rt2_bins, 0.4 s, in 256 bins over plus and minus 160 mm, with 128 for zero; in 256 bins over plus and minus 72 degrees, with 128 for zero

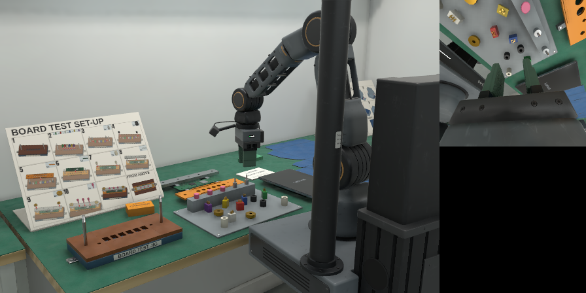R 401 60 947, -1 0 -100, 96 -28 -1, 36. Base. Camera -693 756 1322, 85 -47 -25, -48 -88 -1

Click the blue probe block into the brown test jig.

0 129 133 77 127 128 130 158 128 128 128
